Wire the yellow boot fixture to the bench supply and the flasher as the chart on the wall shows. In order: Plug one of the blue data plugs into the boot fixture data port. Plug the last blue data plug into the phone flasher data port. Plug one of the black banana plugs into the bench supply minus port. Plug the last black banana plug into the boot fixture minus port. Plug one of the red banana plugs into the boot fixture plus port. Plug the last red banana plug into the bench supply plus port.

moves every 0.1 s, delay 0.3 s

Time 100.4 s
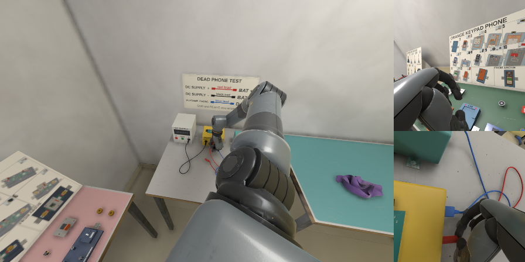C541 R524664404451583527556554437000t515537607i524551610m506544567r487541560e554548349 L378633187463593507573524564008t518471608i525436609m506457575r487460566e442564120 E444541

R501498511
R501498513t505510495i499486491m500500499
R501499513
R501499513t505511495i499485490r500501499
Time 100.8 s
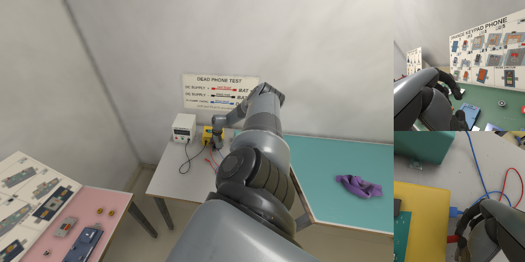C541 R524664406451583527556554437000t514539606i524552610m506544568r487541560e554549350 L378633188463593507573524564008t518471608i525436609m506457575r487460566e442565121 E444541

hold
Rt506512494i499484488m500500499
hold
Rt506512493i499482487m500501499r500500499
R502499514
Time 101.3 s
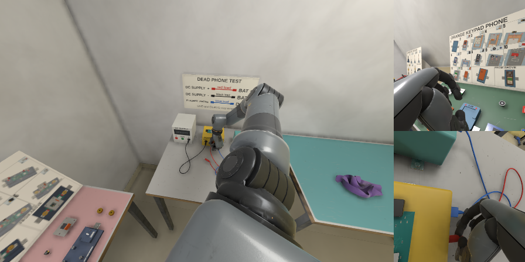C541 R524664407451583527556553437000t514540607i524553610m506544567r487542559e553550350 L378633188463593508573524564008t518471608i525436609m506457575r487460566e442565121 E444541

R502499516t506513492i498481486m500500499r500500499
R501499516
R501499516t507514492m500500499r500500499
Ri499480485m500500499
hold
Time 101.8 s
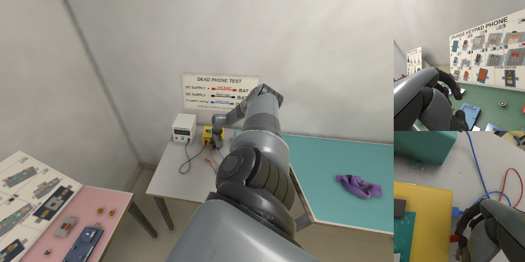C540 R524663408451583527556554436000t513540606i524553610m506544565r487542558e553550351 L378633188463593508573524564008t518471608i525436609m506457575r487460566e442565121 E444541

hold
R501500509
R501500506
R500500503
R500500501
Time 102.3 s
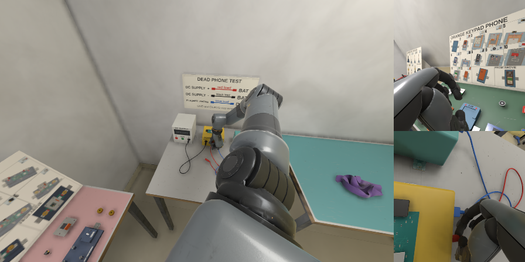C541 R524663408451583527555553436000t513540606i524553610m506544564r487542557e553550351 L378633188463593508573524564008t518471608i525436609m506457575r487460566e442565121 E444541

R499500499
R499500498
R499500498
hold
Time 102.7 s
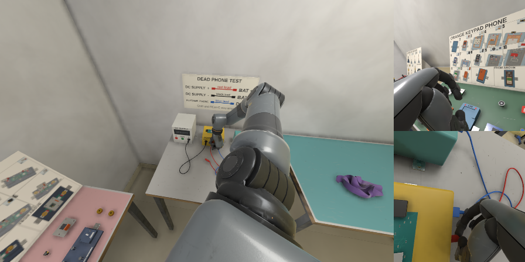C541 R524663406451583528555554437000t514540607i524552610m506544564r487542557e554549349 L378633187463593507573524564008t518471608i525436609m506457575r487460566e442565120 E444541

hold
R499500500t506514492i499483487
R500500501t504505497i499494493m500500504r500499503
Rt503494501i501507498m500499509r500499505
Rt503490502i501512499r500499505
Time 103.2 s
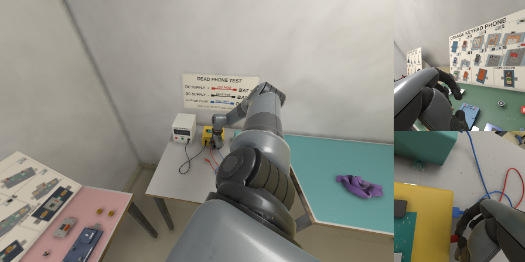C541 R524663406451583527556554437000t514539607i524552610m506544564r487542557e554549349 L378633187463593507573524564008t518471608i525436609m506457575r487460566e442564120 E444541

Rt503489502i501512500m500500506r500500506
R501501500t502491501i501511500m500500503r500499505
Rt501497499
R502499498t500501499i501505500m500500501
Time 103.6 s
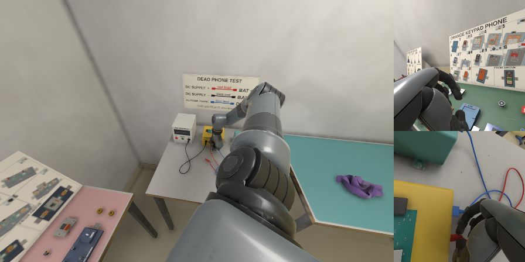C541 R524663406451582528556554437002t517533608i525559608m506543573r487541562e554549349 L378633187463593507573524564008t518471608i525436609m506457575r487460566e442564120 E444541

R506492494i500503501
R509484488
R509478478
R505475470i500498500
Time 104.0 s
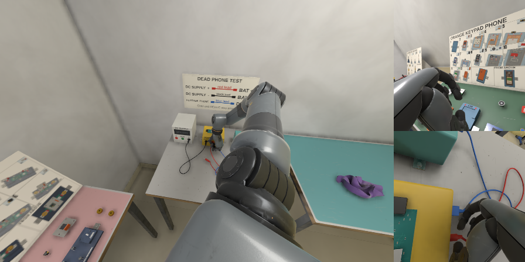C541 R525662405451583528556554437010t518529607i526567608m506543575r487540567e555547348 L378633187463593507573524564008t518471608i525436609m506457575r487460566e442564120 E444541

R501476465i500496500
R499478463
R498481467499500501500
R499486474
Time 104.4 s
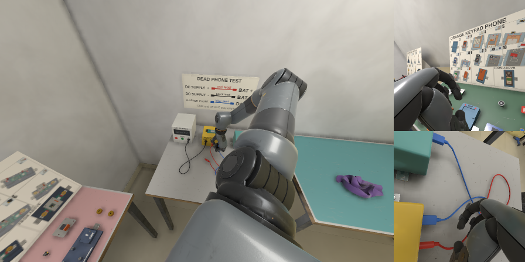C541 R527653395451582528556555438009t518529607i526567609m506544575r487540567e560538344 L378633187463593507573524564008t518471608i525436609m506457575r487460566e442565120 E444541

R499492486
hold
R500501500
hold
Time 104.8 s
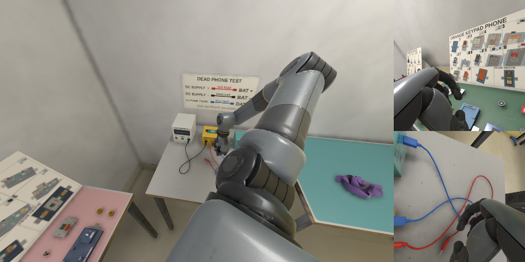C541 R527645382450582528556555437008t518529607i525564609m506544575r487540567e566526336 L378633187463593507573524564008t518471608i525436609m506457575r487460566e442565120 E444541

R500500500
hold
R500501499500496498500t500498500i500502500
R499503499500490494500
R498505498501485490500
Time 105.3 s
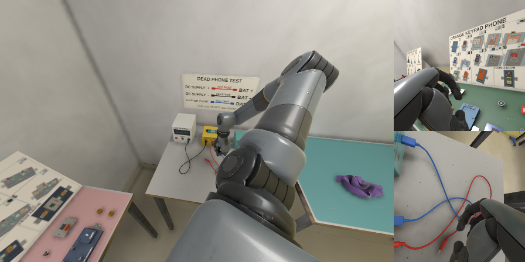C541 R527646382450582527556554437008t518529607i525564609m506544575r487540567e566526335 L378633187463593507573524564008t518471608i525436609m506457575r487460566e442564120 E444541

R497507498502481487500
R497508498504478485500
R497508497505477485500
R497508496506476486500
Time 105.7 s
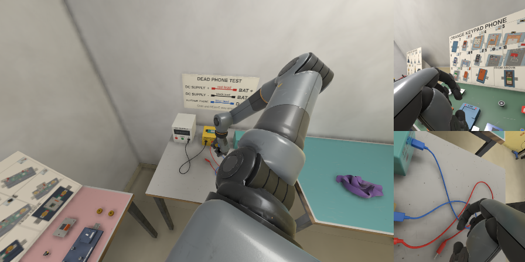C541 R526647381455587520571548449011t518527607i526566609m506544575r487540567e564529338 L378633187463593507573524564008t518471608i525436609m506457575r487460566e442564120 E444541

R496508496508476487500
R496508495510476487500
R497509495511476488500
R498509495512477490500
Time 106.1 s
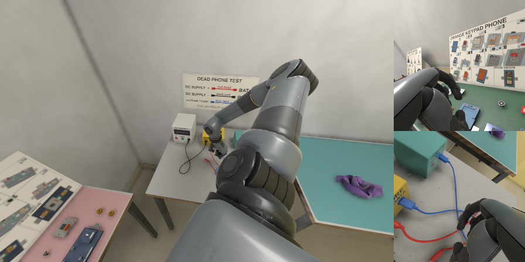C541 R526651379469594514593533483011t518527607i526566609m506544575r487540567e561533342 L378633187463593507573524564008t518471608i525436609m506457575r487460566e442564120 E444541

R498508494512478492500
R498507495511480493500
R498507496511482495500
R499506497509485497500
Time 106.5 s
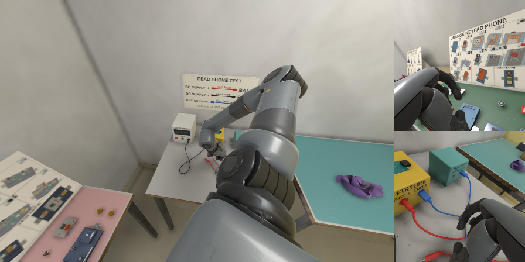C541 R525655377478595521596517522011t518527607i526566609m506544575r487540567e559537344 L378633187463593507573524564008t518471608i525436609m506457575r487460566e442564120 E444541

R499505497507488498500
R500503497505492498500
hold
R500500500501499500500
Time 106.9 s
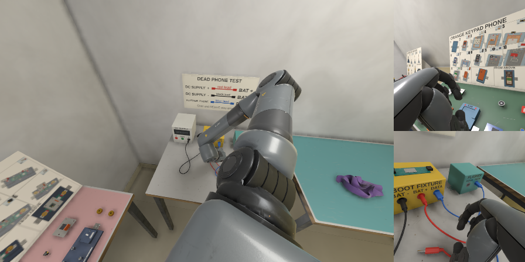C541 R524658375478593530588506548011t518527607i526566609m506544575r487540567e558540345 L378633187463593507573524564008t518471608i525436609m506457575r487460566e442564120 E444541

hold
hold
R497511503
R494522507500499500500e488518509
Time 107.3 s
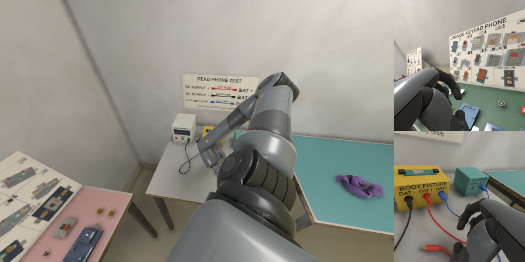C541 R524658375477592532585503552011t518527607i526566609m506544575r487540567e558541346 L378633187463593507573524564008t518471608i525436609m506457575r487460566e442564120 E444541

R493525509
R493523509
R496520506
R497515504
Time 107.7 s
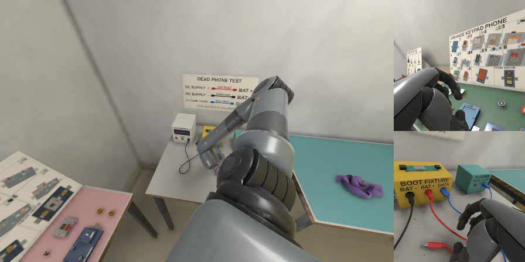C541 R522665377477592532585503553011t518527607i526566609m506544575r487540567e554547349 L378633187463593507573524564008t518471608i525436609m506457575r487460566e442564120 E444541

R499510502
R499507501
R499504501
hold
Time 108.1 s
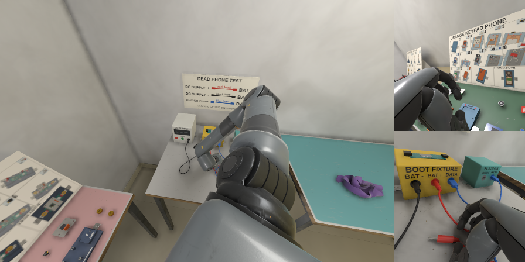C541 R520673380477592532585503553011t518527607i526566609m506544575r487540567e551553350 L378633187463593507573524564008t518471608i525436609m506457575r487460566e442564120 E444541

Ri500500501
Rt499499501
Rt500502501i500498500
Rt500504501i500495500
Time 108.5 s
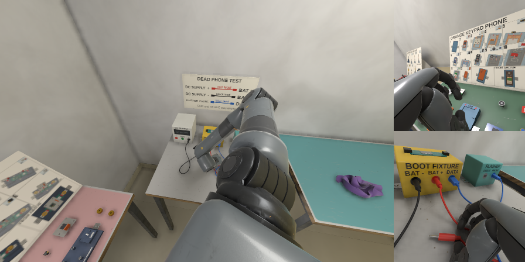C541 R520674380477592532585503553010t518528607i526566609m506544575r487540567e551554351 L378633187463593507573524564008t518471608i525436609m506457575r487460566e442564120 E444541

hold
R500502501i500495500
Ri499495500
Rt499502500i499495500
Ri499495500
Rt499503500i499495499
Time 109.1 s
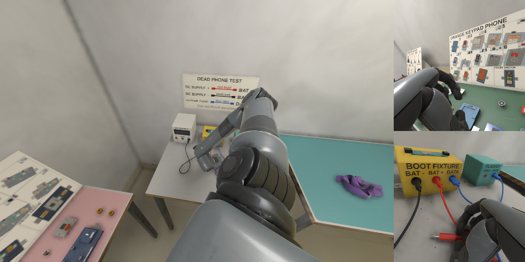C541 R520673380477592532585503553005t518531607i525561609m506544575r487540567e551554351 L378633187463593507573524564008t518471608i525436609m506457575r487460566e442564120 E444541

Rt499503501i499494500
Rt500504501
Ri500495499
Rt500504500i500499499
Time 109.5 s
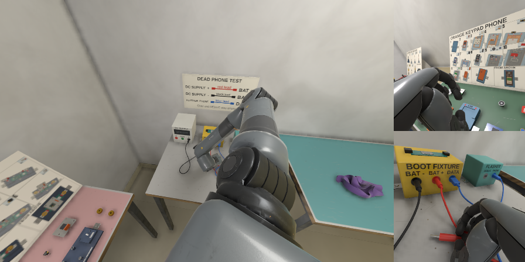C541 R520674380477592532585503553001t518532607i525556609m506544575r487540567e551554351 L378633187463593507573524564008t518471608i525436609m506457575r487460566e442564120 E444541

Rt500501499i500497498
Rt500504498i500494496m500500498r500500498
Rt500506497i499491495m500500497r500500497
hold
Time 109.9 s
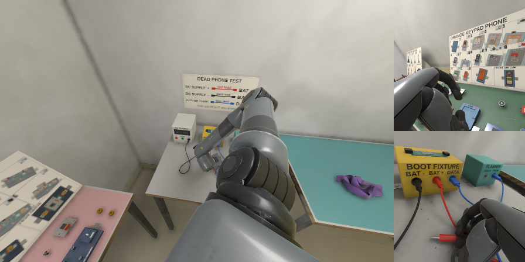C541 R520673380477592532585503553000t518535608i524553610m506544575r487540567e551554351 L378633187463593507573524564008t518471608i525436609m506457575r487460566e442564120 E444541

Rm500500497r500500497
Rm500500497r500500497
Rm500500497r500500497
Rt501507498m500500497r500500497
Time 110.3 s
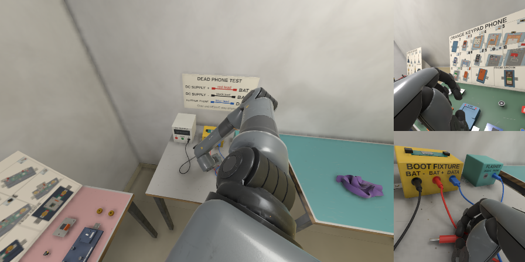C541 R520674380477592532585503553000t517535607i524551609m506544572r487540564e551554351 L378633187463593507573524564008t518471608i525436609m506457575r487460566e442564120 E444541

hold
Rm500500497r500501497
hold
Rm500500497
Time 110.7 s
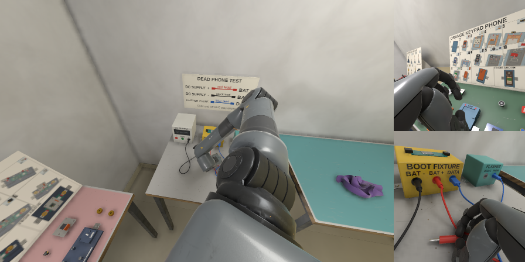C541 R520673380477592532585503553000t517535607i524551609m506544568r487540560e551554351 L378633187463593507573524564008t518471608i525436609m506457575r487460566e442564120 E444541

Rr500501499
R501499499
R501496499m500501499r500501499
R500492500t501506498i499494497r500501499
R500490500t502504499i500496498
